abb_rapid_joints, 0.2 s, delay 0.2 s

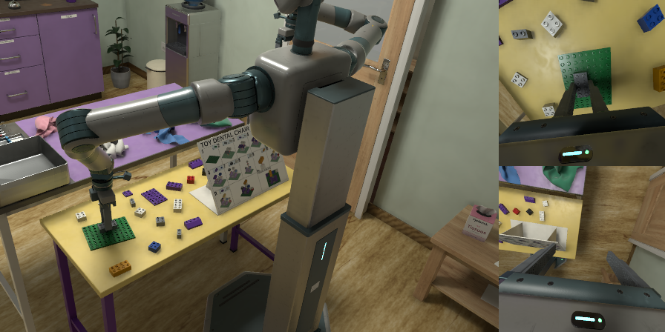R joints 106 76 -90 124 -78 101 -131, 445 -420 465, 0 0 -100, 0 -100 0, 128. L joints 72 67 -123 101 69 -45 -59, 431 488 36, 0 0 -100, -97 22 0, 30. Torso joints 823. Base. Camera -763 1055 1134, 57 -62 -54, -69 -72 9
T_ROB_R: MoveAbsJ [105.6,75.8,-89.5,123.5,-78.0,100.9,-131.1], vmax, fine, tool0;
T_ROB_R: g_MoveTo 128.0;
T_ROB_L: MoveAbsJ [72.5,67.4,-122.6,100.6,68.7,-44.6,-58.6], vmax, fine, tool0;
T_ROB_L: g_MoveTo 30.3;
Set_torso [822.8];
Set_base [0.0,0.0,0.0];

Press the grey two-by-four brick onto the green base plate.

T_ROB_R: MoveAbsJ [105.7,75.8,-89.5,123.7,-78.0,100.9,-131.0], vmax, fine, tool0;
T_ROB_L: MoveAbsJ [72.8,67.9,-122.5,100.9,69.3,-44.8,-59.5], vmax, fine, tool0;
T_ROB_L: g_MoveTo 0.0;
